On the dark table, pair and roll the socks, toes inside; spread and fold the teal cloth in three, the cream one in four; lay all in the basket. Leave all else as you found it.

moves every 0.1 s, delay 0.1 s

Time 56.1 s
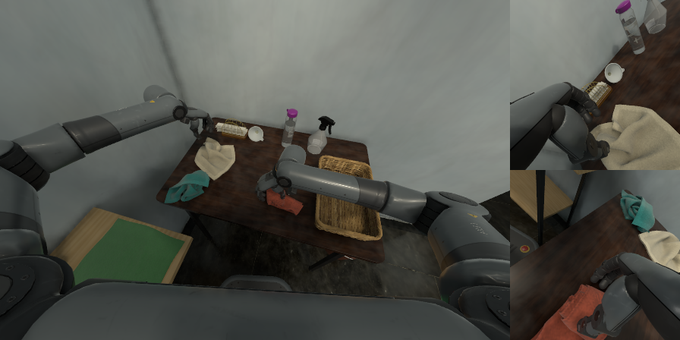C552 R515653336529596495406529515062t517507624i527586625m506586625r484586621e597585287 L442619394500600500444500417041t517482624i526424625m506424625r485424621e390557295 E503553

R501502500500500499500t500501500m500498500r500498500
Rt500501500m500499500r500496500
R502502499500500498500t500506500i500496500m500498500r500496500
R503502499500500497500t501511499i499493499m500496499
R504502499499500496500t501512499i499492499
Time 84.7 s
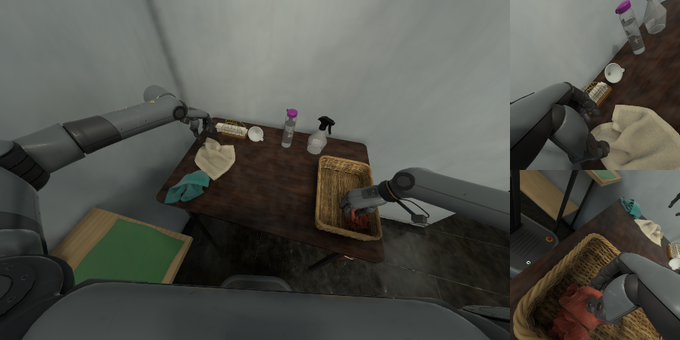C552 R586645316514599497403514520006t517538622i525559625m506560624r487555621e627547244 L442619394500600500444500417041t517482624i526424625m506424625r485424621e390557295 E503553

R499500500t501510497i499492498m500496499
R498500501500502500500r500498500
R497500502500505501500i499491497m500495498
R494499503500509501500t501511497r500498500
R492499504501513501500
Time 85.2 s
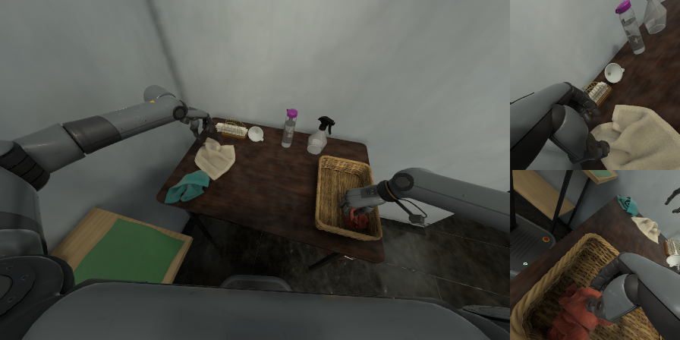C552 R584645316513599496405513528005t517538623i525559625m506559625r487553621e627547244 L442619394500600500444500417041t517482624i526424625m506424625r485424621e390557295 E503553

R491499505501516501500
R491499505501517501500i499491497m500495498
R491499506501516501500
R490499506501516502500r500499500
R491499506501517502500t502512496
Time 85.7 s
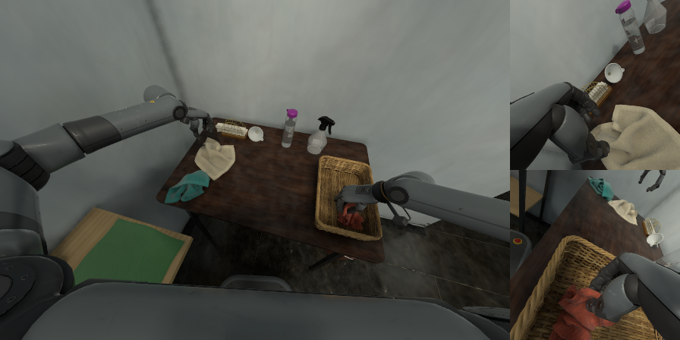C552 R579644320509599494417511555005t516538623i525558625m506558625r487552621e627545243 L442619394500600500444500417041t517482624i526424625m506424625r485424621e390557295 E503553

R492498506502517502500
R494498506502516501500
R495499507501516501500
R495499508502517502500e500506498
R496499509503517502500e501508495
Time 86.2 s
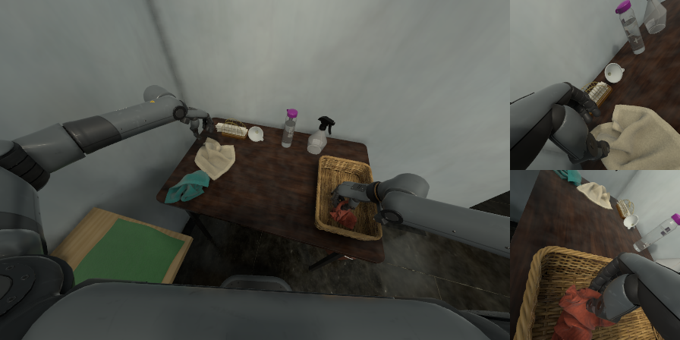C552 R576643323505600494436508577004t515538623i525558625m506558625r487552621e627547241 L442619394500600500444500417041t517482624i526424625m506424625r485424621e390557295 E503553

R497498509503516502500e500516492
R497499509502517501500e500521492
R497499510503518501500e499525491 Le500497501
R498498511503518501500m500495498e498528490
R500498511503519501500e496530492
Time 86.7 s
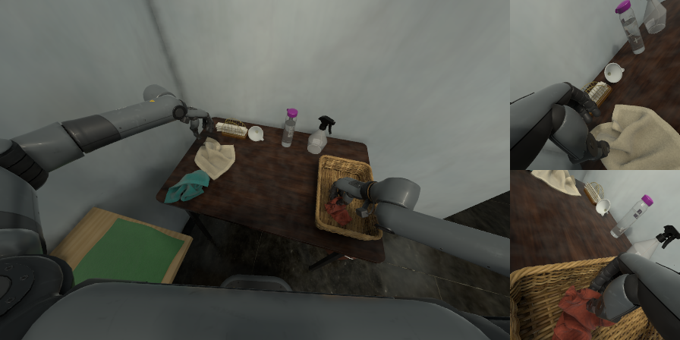C553 R574642328501600498464502593004t515538623i524558625m506558625r487552621e627555238 L442619394500600500444500417041t517482624i526424625m506424625r485424621e390557295 E503553

R501499511503519501500e495531492
R502498511503518500500e494529495
R502498511503517500500
R502498511503516500500
R503498511503516500500
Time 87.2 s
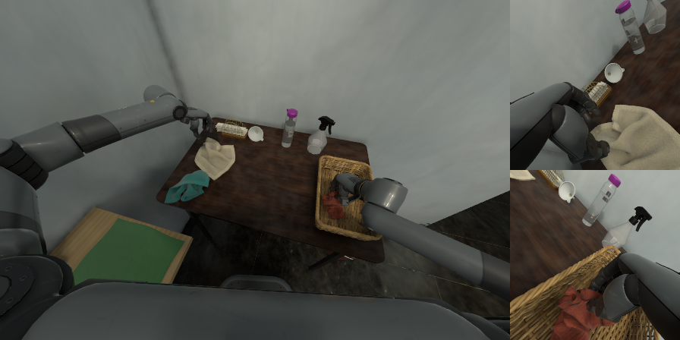C552 R575642335500600504501496600004t515538623i524558625m506558625r487552621e623574234 L442619394500600500444500417041t517482624i526424625m506424625r485424621e390556295 E503553

R502498509503515499500
R501498505503513499500
R500499499504509499500
R498500494505505499500
R497499491505502499500
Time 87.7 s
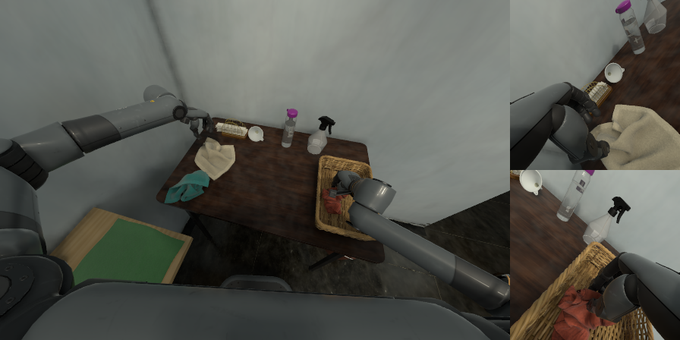C553 R576641337502599510521490597004t515538623i524558625m506558625r487552621e620582233 L442619394500600500444500417041t517482624i526424625m506424625r485424621e390556295 E503553

R498499491505501499500
R498500495
hold
hold
hold
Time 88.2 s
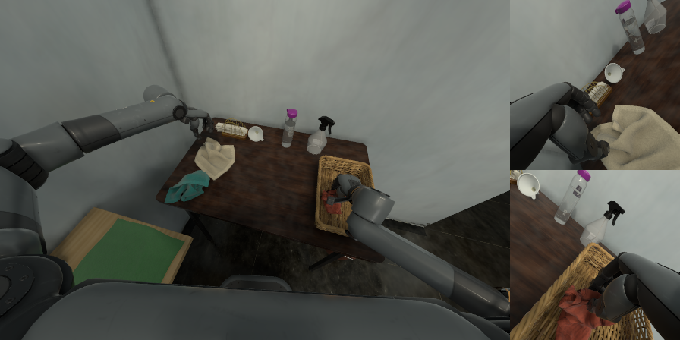C553 R575641334503599515523484596004t515538623i524558625m506558625r487552621e618584229 L442619394500600500444500417041t517482624i526424625m506424625r485424621e390556295 E503553

hold
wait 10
R500500498501500499500
R499500495503500499500
R498501491506500499500
R497501488508500498500
